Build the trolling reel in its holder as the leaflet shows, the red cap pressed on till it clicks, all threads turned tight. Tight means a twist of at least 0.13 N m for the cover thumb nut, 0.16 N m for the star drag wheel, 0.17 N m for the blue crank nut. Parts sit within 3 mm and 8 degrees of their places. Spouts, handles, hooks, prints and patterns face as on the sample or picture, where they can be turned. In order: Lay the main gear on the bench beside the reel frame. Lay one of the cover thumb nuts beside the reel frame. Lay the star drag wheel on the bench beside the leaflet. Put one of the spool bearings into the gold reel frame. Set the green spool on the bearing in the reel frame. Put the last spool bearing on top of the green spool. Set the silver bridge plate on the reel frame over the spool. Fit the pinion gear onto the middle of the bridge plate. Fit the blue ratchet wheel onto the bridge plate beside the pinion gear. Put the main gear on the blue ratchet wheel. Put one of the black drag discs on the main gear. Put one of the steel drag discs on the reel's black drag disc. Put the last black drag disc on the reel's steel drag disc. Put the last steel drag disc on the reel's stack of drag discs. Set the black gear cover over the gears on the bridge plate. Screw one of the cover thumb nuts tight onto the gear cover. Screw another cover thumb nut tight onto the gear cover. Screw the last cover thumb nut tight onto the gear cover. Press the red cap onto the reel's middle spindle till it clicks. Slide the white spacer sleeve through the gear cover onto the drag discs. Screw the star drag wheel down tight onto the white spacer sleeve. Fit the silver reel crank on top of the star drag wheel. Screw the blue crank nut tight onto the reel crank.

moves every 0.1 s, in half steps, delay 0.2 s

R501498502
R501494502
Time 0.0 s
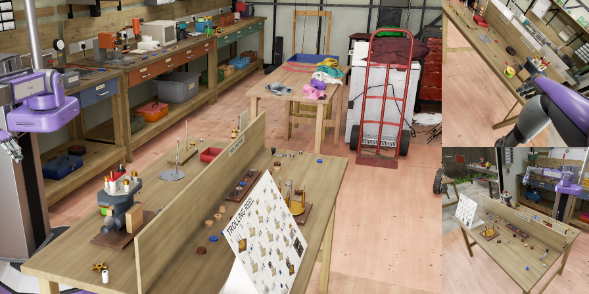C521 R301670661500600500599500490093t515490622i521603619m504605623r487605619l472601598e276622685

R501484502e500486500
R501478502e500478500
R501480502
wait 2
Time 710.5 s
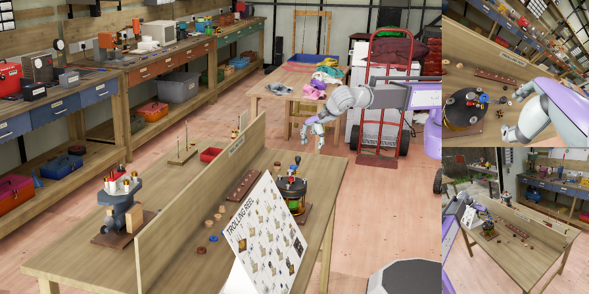C521 R589660672499600501438499578058t515511622i524584623m507584623r492531578l482532570e629613664

R536496517
hold
hold
hold
hold
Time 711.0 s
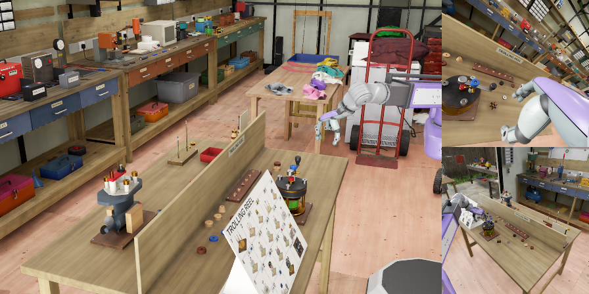C521 R601658677499600500434499575059t515510622i524585623m507585623r492531578l482532570e644612671

hold
hold
hold
hold
hold
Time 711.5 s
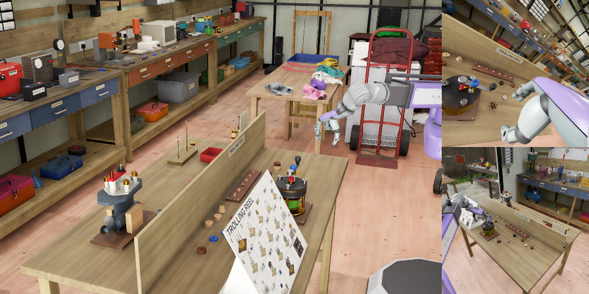C521 R601658677499600501434499575059t515510622i524585623m507585623r492531578l482532570e644612671

hold
hold
hold
hold
hold
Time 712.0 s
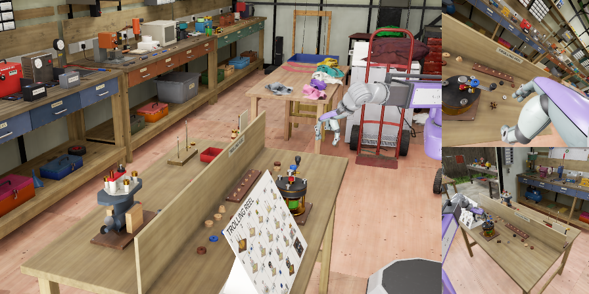C521 R601658677499600501434499575059t515510622i524585623m507585623r492531578l482532570e644612671

done
